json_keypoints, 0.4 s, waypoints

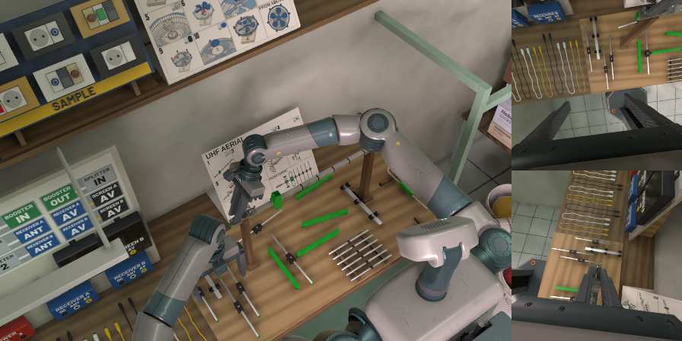R 636 195 323, 0 36 -93, 100 1 0, 18. L 433 360 368, 0 0 -100, 0 -100 0, 128. Base. Camera -242 569 1666, 57 -30 -77, -53 -85 -6
{"right": {"points": [636.1, 151.7, 435.2, 617.4, 195.1, 323.3, 655.1, 195.5, 323.5]}, "left": {"points": [433.7, 359.6, 488.4, 433.2, 285.7, 368.4, 433.3, 433.7, 368.5]}, "base": [0.0, 0.0, 0.000]}

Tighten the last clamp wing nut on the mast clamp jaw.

{"right": {"points": [636.6, 197.7, 439.5, 617.4, 199.3, 319.6, 655.1, 199.7, 319.5]}, "left": {"points": [433.5, 359.7, 488.3, 433.0, 285.8, 368.3, 433.1, 433.8, 368.4]}}
